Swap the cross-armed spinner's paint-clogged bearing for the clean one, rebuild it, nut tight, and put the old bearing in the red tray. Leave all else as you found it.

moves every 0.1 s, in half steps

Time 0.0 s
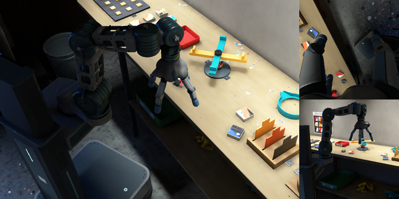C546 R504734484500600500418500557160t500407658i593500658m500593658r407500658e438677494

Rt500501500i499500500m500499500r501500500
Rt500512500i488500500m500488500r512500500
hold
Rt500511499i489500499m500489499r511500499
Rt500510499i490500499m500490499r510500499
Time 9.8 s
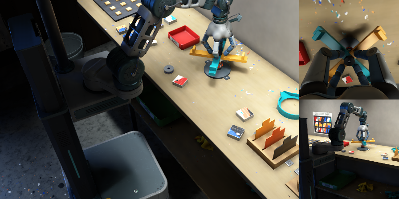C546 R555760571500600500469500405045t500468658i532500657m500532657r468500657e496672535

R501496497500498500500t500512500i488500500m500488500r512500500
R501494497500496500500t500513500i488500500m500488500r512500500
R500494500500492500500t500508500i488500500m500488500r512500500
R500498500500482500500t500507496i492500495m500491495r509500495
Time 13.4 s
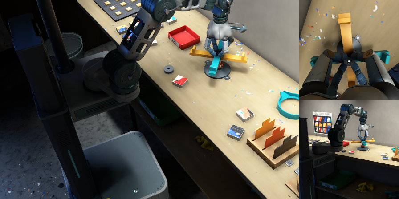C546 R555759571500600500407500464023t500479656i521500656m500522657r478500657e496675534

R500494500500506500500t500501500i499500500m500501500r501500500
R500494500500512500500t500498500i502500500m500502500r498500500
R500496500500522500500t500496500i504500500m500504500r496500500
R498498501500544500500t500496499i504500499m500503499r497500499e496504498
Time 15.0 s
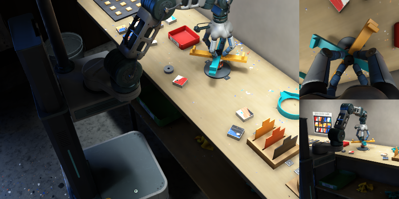C546 R555759571501600500562500578039t500471657i529500657m500529658r471500657e496674534

R500500500500620500500
R500500500501620502500e501502497
R500500500502620499500
R499500498502620499500
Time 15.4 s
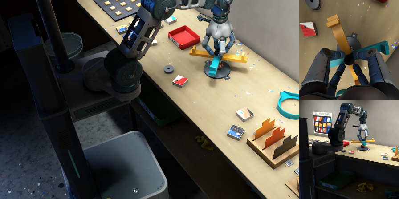C546 R555759571500600500599500513039t500471657i529500657m500529658r471500657e496673534

R500500500500620500500
R501498502501620502500
R500500500501620502500e499498498
R500500500500620500500
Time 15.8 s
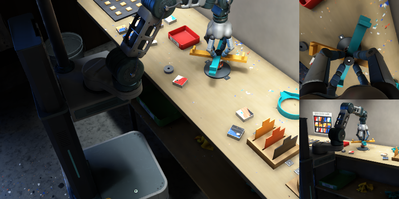C546 R555759571500600500573500431039t500471657i529500657m500529658r471500657e496672535

R500500500500620500500
R500500500502620499500
R500500500502620499500e499500498
R500498500500620500500
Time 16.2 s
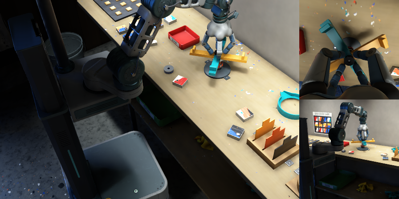C546 R555759571501600501482501402039t500471657i529500657m500529658r471500657e496672535

R500498500500616500500
R500500500500596500500
R500500500500570500500
R500500500500538500500
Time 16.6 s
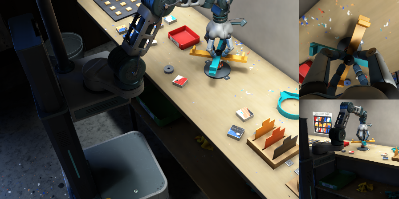C546 R555759571501600500427501431039t500471657i529500657m500529658r471500657e496671535

hold
hold
hold
R500500500500496500500t500512500i488500500m500488500r511500500
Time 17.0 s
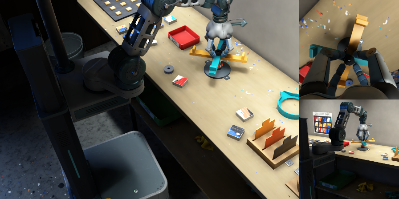C546 R555759571501600500426501433039t500471657i529500657m500529658r471500657e496671536

R500500500500492500500
R500500500500482500500t500512500i488500500m500488500r511500500
R500500500500472500500t500504497i494500496m500493496r505500497
R500502500500452500500t500513492i479500488m500478487r519500489e502510496
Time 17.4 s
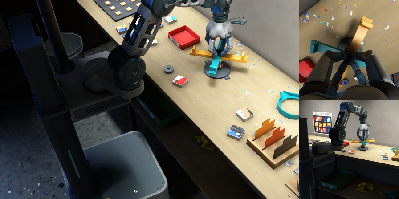C546 R555759571501600500438501422026t500478658i523500658m500523659r477500658e496671535

R500502500500432500500t500522485i467500477m500466476r532500478
R499500498500408500500m500466478
R500498500500390500500t500524486i465500476m500464475r534500477
R500498500500382500500t500523487m500464476
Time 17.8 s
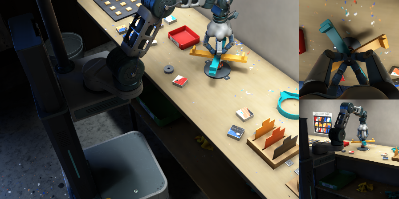C546 R555759571500600500493500400023t500480656i521500657m500522657r479500657e496672535

R500498500500382500500r533500478
R500498500500382500500
R500498500500380500500e500508496
R500498500500380500500
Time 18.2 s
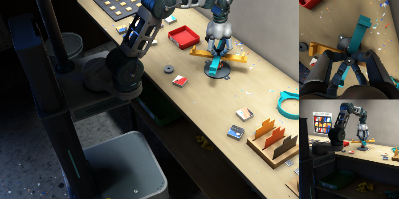C546 R555759571500600500579500439023t500480656i521500657m500522657r479500657e496672535

R502498499500380500500
R502498499500380500500
R500498500500380500500
R501498502500382500500
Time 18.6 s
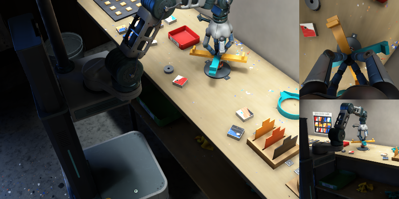C546 R554759571500600500597500522023t500480656i521500657m500522657r479500657e496673534

R501498502499382498500e500508500
R501498502499380498500
R501498502500380500500
R501498502500380500500
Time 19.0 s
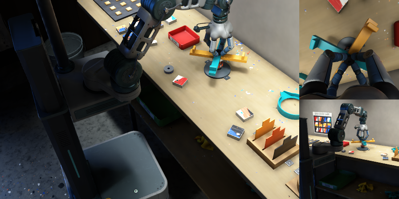C546 R555759570500600500555500584023t500480656i521500657m500522657r479500657e495674534

R501498502500380500500
R501498502499380498500e500508500
R501498502499380498500
R501498502499380498500
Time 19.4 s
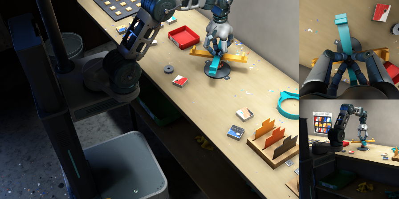C546 R555759570500600500470500595023t500480656i521500657m500522657r479500657e495675534

R499498503500382500500
R499498503500382500500
R499498503499380498500
R498498501499380498500e497506499
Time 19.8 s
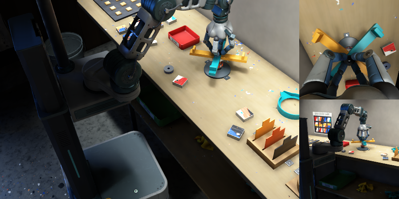C546 R555759571500600500404500528023t500480656i521500657m500522657r479500657e496674534

R498498501500384500500
R498498501500404500500
R498498501500430500500
R498498501502462499500
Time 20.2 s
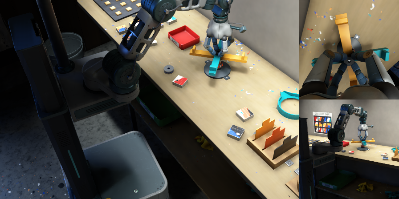C546 R555759571500600500406500466023t500480656i521500657m500522657r479500657e496675534

hold
Rt500520489i468500480m500466478r530500481
Rt500517492i473500484m500472483r525500485
Rt500514494i478500488m500477487r521500489
R498498501500502500500t500505498i492500497m500492497r507500497
R498498501500506500500t500499500i501500500m500501500r499500500
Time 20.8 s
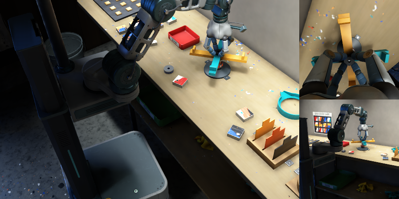C546 R555759571500600501406500465025t500479657i522500657m500523658r478500657e495675533

R498498501500512500500t500497500i503500500m500503500r497500500
R500500500500524500500t500496499i504500499m500505499r495500499
R500500500500546500500t500494500i506500500m500506500r494500500
R500500500500568500500i505500500
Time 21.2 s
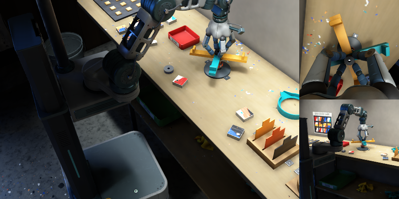C546 R555759571500600500401500490036t500473657i527500657m500528657r473500657e495675534

R499500498500592500500e500502500
R502500499500610500500i501500500m500501500
R502500499500618500500
R500500500501620502500
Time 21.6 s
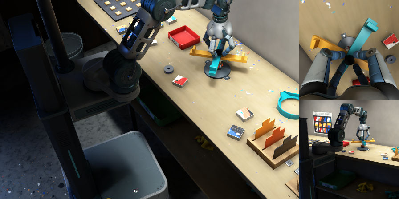C546 R555759571501600500424500564039t500471657i530500657m500530658r471500657e495674534

R500500500501620502500e501504497
R500500500500620500500
R500500500500620500500t500499500
R500498500500620500500
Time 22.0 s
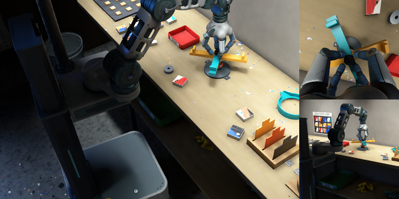C546 R555759571501600500502500600040t500471657i530500657m500530657r471500657e495674534

R500500500501618502500
R500500500501618502500
R500500500500620500500e500502500
R500500500500620500500
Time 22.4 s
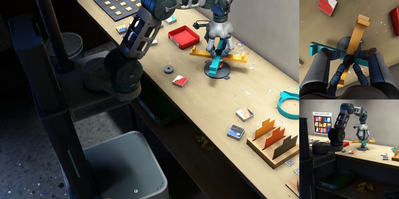C546 R555759571500600500578500562040t500470657i530500657m500530657r471500657e496674534

R499500498502620499500
R500500500502620499500
R498500501501620502500
R500500500501620502500e502502499
